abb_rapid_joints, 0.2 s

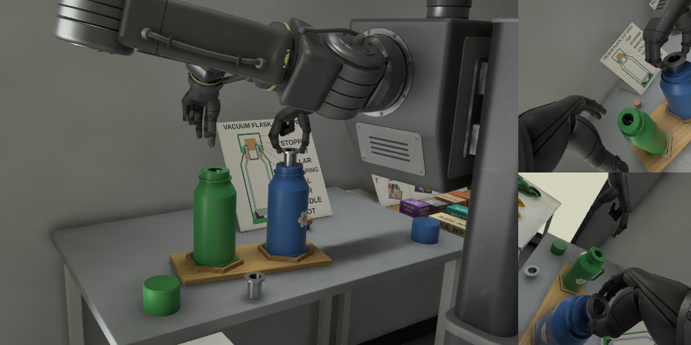R joints 96 43 -100 129 65 -53 44, 416 -28 261, 1 0 -100, 62 79 1, 36, tips 13 12 105, 20 62 105, 5 60 106, -8 36 47, -18 35 43. L joints 122 65 -120 136 69 -56 55, 436 175 302, 0 0 -100, -92 40 0, 76, tips 13 5 104, 20 -84 105, 5 -84 105, -8 -33 55, -18 -33 50. Torso joints 753. Base. Camera -402 738 501, 74 -62 -26, -63 -77 3
T_ROB_R: MoveAbsJ [96.5,43.0,-100.2,129.4,64.7,-53.1,43.9], vmax, fine, tool0;
T_ROB_R: g_MoveTo 35.9;
T_ROB_R: Set_thumb [12.7,12.3,104.6];
T_ROB_R: Set_index [19.9,61.9,105.5];
T_ROB_R: Set_middle [5.0,59.7,105.8];
T_ROB_R: Set_ring [-8.3,36.2,47.3];
T_ROB_R: Set_little [-18.5,35.4,42.7];
T_ROB_L: MoveAbsJ [122.4,64.6,-120.0,135.6,68.8,-55.8,55.1], vmax, fine, tool0;
T_ROB_L: g_MoveTo 76.2;
T_ROB_L: Set_thumb [12.6,5.0,104.2];
T_ROB_L: Set_index [20.2,-84.0,105.0];
T_ROB_L: Set_middle [5.2,-83.6,105.3];
T_ROB_L: Set_ring [-8.1,-33.4,55.2];
T_ROB_L: Set_little [-17.7,-32.6,50.0];
Set_torso [752.9];
Set_base [0.0,0.0,0.0];

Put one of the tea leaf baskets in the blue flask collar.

T_ROB_R: MoveAbsJ [93.9,42.9,-101.3,129.2,60.7,-52.2,44.9], vmax, fine, tool0;
T_ROB_R: g_MoveTo 20.6;
T_ROB_R: Set_thumb [11.7,24.3,102.7];
T_ROB_R: Set_index [19.3,58.6,105.0];
T_ROB_R: Set_middle [5.0,51.7,103.5];
T_ROB_R: Set_ring [-8.4,35.5,46.8];
T_ROB_R: Set_little [-18.2,35.5,42.8];
T_ROB_L: g_MoveTo 76.6;
T_ROB_L: Set_thumb [13.1,5.2,104.0];
T_ROB_L: Set_index [20.2,-84.1,105.0];
T_ROB_L: Set_middle [5.2,-83.4,105.3];
T_ROB_L: Set_ring [-8.1,-33.3,55.2];
T_ROB_L: Set_little [-17.5,-32.7,50.1];
